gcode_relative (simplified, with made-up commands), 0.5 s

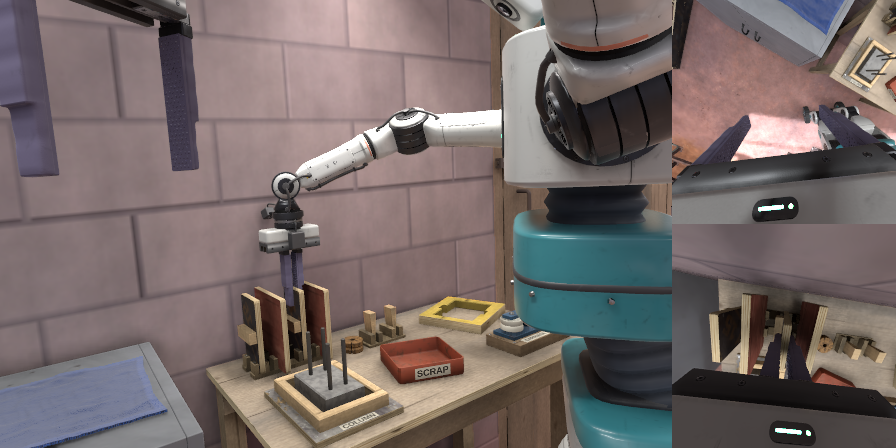R 607 -206 142, 0 0 -100, -59 -81 0, 11. L 416 405 450, 0 0 -100, 0 -100 0, 128. Base. Camera 127 675 431, 38 -92 -12, -92 -37 -6

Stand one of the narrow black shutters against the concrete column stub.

T1 G91 G1 X-0.2 Y0.0 Z31.6 A0.0 B0.0 C0.0 S0.0
